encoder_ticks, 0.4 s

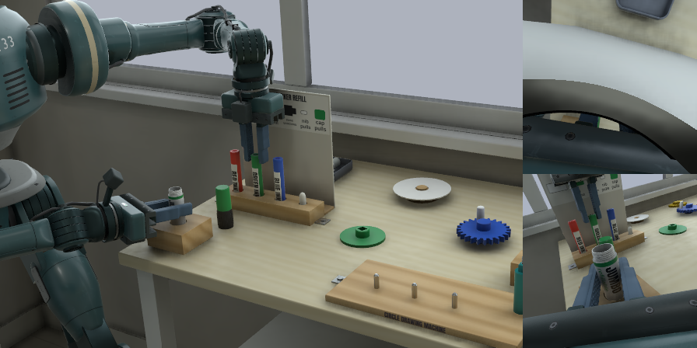R joints 46 7 -84 90 -79 8 -56, 346 252 827, 5 99 -9, 100 -5 1, 26. L joints -47 82 51 120 87 -95 135, 322 434 870, 1 -1 -100, 93 36 0, 22. Torso joints 303. Base. Camera 1626 -399 1433, -78 51 -36, 56 82 -7
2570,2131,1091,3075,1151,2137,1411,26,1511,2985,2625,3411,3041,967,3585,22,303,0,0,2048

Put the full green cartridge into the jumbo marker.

2570,2131,1091,3075,1151,2137,1411,0,1517,2986,2631,3411,3047,957,3585,0,303,0,0,2048
